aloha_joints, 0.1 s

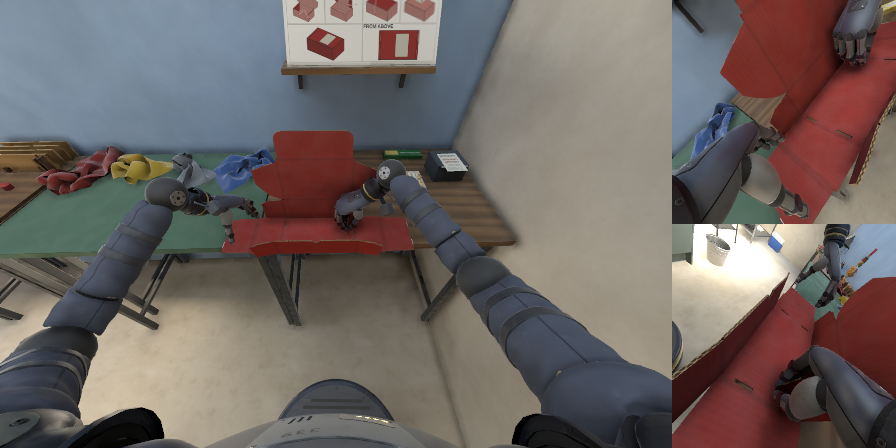R joints 52 12 -41 66 70 -82 -57, 589 -31 887, 2 0 -100, 1 100 0, 0, tips 16 38 123, 20 53 124, 5 50 124, -12 49 121, -25 51 109. L joints 28 45 -19 101 59 -74 1, 554 279 925, -5 -11 -99, -92 40 0, 93, tips 15 7 125, 21 -100 126, 4 -101 125, -13 -101 122, -28 -101 104. Torso joints 716. Base. Head 1 49. Camera 123 1 1426, 66 1 -75, 1 -100 0
[0.494, 0.781, -0.329, 1.756, 1.026, -1.298, 0.023, 0.96, 0.015, 0.007, 0.125, 0.021, -0.100, 0.126, 0.004, -0.101, 0.125, -0.013, -0.101, 0.122, -0.028, -0.101, 0.104, 0.905, 0.214, -0.723, 1.156, 1.221, -1.429, -1.003, 0.00, 0.016, 0.038, 0.123, 0.020, 0.053, 0.124, 0.005, 0.050, 0.124, -0.012, 0.049, 0.121, -0.025, 0.051, 0.109, 0.716, 0.000, 0.000, 0.000, 0.012, 0.850]

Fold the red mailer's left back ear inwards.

[0.506, 0.745, -0.327, 1.728, 0.900, -1.306, 0.223, 0.96, 0.016, 0.006, 0.124, 0.021, -0.100, 0.126, 0.004, -0.100, 0.125, -0.012, -0.101, 0.122, -0.028, -0.101, 0.104, 0.906, 0.199, -0.728, 1.101, 1.221, -1.418, -1.031, 0.00, 0.016, 0.048, 0.120, 0.020, 0.049, 0.123, 0.005, 0.049, 0.124, -0.012, 0.049, 0.121, -0.027, 0.051, 0.109, 0.716, 0.000, 0.000, 0.000, 0.009, 0.850]
